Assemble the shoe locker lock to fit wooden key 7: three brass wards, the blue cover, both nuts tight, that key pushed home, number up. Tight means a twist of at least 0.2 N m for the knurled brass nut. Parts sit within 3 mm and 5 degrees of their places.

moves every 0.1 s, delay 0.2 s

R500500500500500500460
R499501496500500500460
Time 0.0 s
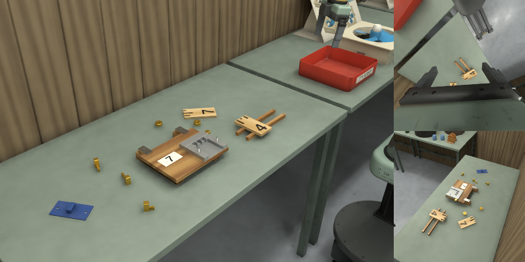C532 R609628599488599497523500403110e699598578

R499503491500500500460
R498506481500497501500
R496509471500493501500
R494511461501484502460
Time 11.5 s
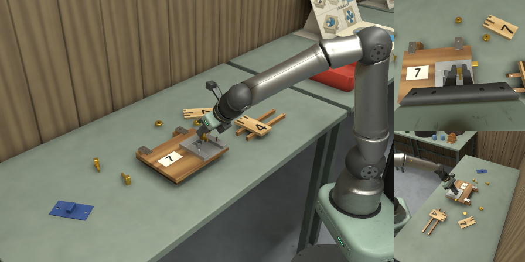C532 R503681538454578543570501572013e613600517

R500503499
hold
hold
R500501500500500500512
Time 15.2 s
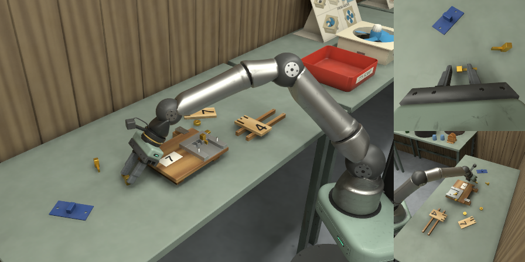C532 R448694497446578468450500586036e565627539

hold
hold
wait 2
R501493500
R502486501500502499500
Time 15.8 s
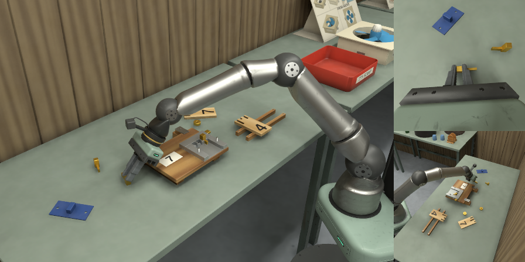C532 R448694497446578468450500586013e565627539

R505480504498509494500
R508478506496516488500
R512479508495523483500
R514484510495528481500
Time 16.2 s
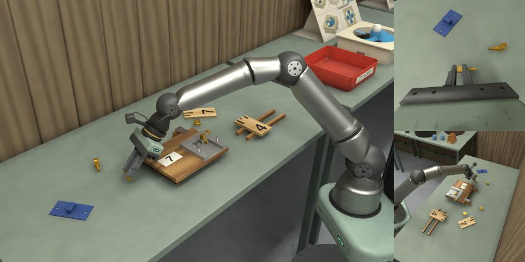C532 R450689497447579470455503589013e567625537

R517487512496530481500
R519489514497531482500
R520490515498533483500
R520492515500533484500
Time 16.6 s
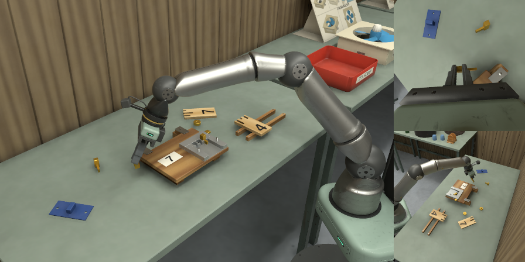C532 R456681502461590482496517598013e568622528

R521494515502533485500
R522495516503534486500
R522496516505535488500e495504492
R522497516506535489500
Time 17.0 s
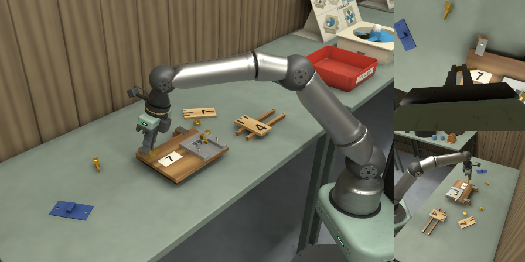C532 R465677508478598497548513587013e567621521

R522497516508535490500
R522497516509534491500
R522497516511534493500
R523497516513534494500
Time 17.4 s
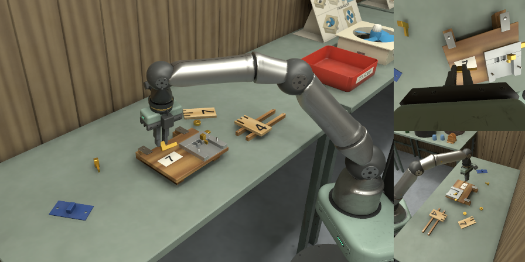C532 R475675515498599513587496549013e566623517

R522497515514533495500
R522498516516533496500
R522498516517532497500
R522498516519531498500
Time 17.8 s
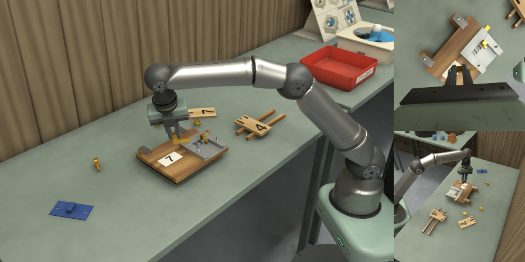C532 R483674521514596525599484504013e565624513

R523499516520530500500
R523501515520528501500
R521507514516520500500
R517514512510512500500
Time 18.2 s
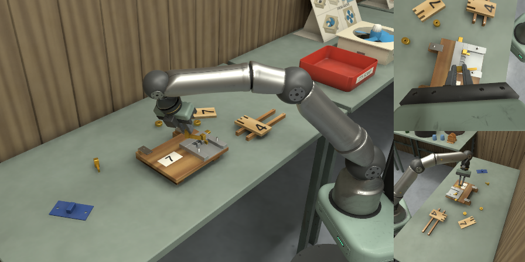C532 R495673529535585540585489448013e564624509

R510515507
R503513502501501500500
hold
R499502500
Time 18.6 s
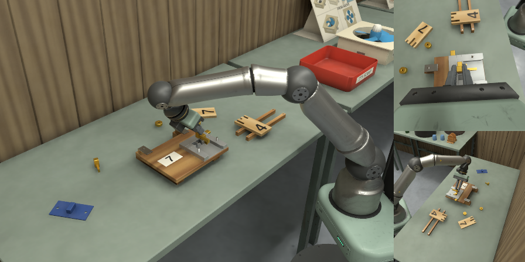C532 R502677534544578545572500430013e566623507

hold
hold
R500501500
R500503500
R500505500
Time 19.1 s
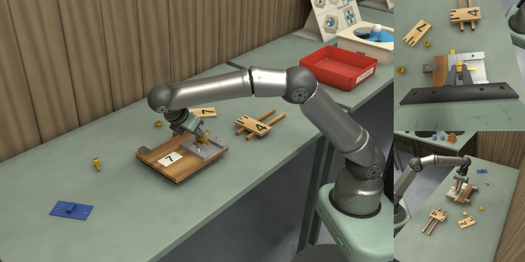C532 R502680534544578545572500430013e566623507

R500506500
R500506500
R500506500500500501500
R500505499
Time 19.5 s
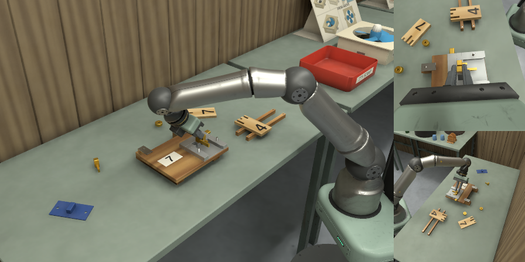C532 R502682534544578545572500430013e566624507

R500503500
hold
hold
R500501500500500500512
